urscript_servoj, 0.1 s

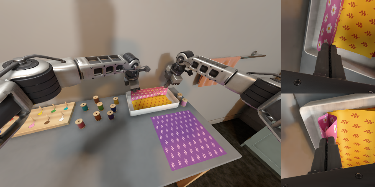R joints 82 40 -75 70 -100 75 -70, 619 -246 105, 33 17 -93, -93 -11 -35, 2. L joints 96 1 -101 58 -95 69 -25, 596 -39 105, 36 -8 -93, -93 -11 -35, 2. Torso joints 342. Base. Camera 126 -12 430, 79 -11 -60, -14 -99 0
servoj([1.4242, 0.6999, -1.3010, 1.2184, -1.7473, 1.3127, -1.2153]) # right
rq_move(251) # right
servoj([1.6813, 0.0093, -1.7614, 1.0132, -1.6505, 1.2058, -0.4319]) # left
rq_move(251) # left
set_torso([0.342])
set_base([0.000, 0.000, 0.0000])

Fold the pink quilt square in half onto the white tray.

servoj([1.4057, 0.7294, -1.3061, 1.2709, -1.7478, 1.3153, -1.1916]) # right
rq_move(255) # right
servoj([1.6734, 0.0269, -1.7679, 1.0676, -1.6554, 1.2046, -0.3940]) # left
rq_move(254) # left
set_base([0.000, 0.000, -0.0002])
